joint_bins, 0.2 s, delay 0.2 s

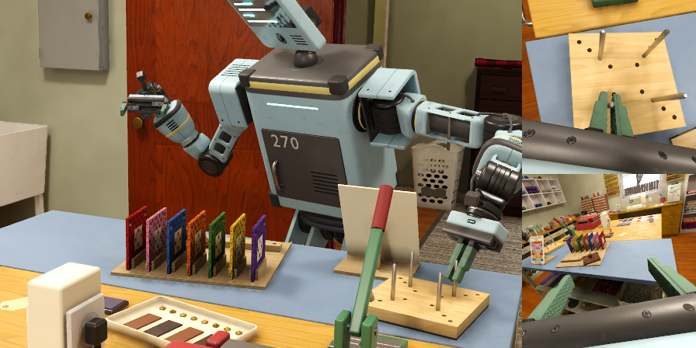R joints -5 33 81 123 -54 87 -41, 255 -481 260, 77 62 -16, 63 -78 1, 110. L joints 83 83 -68 72 -71 50 -34, 523 641 70, 56 -14 -82, -24 -97 0, 7. Torso joints 437. Base. Camera 1864 1159 548, -79 -58 -20, -60 80 2

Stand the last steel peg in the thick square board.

128 127 129 127 129 129 127 255 131 131 130 133 126 133 131 74 128 128 128 128
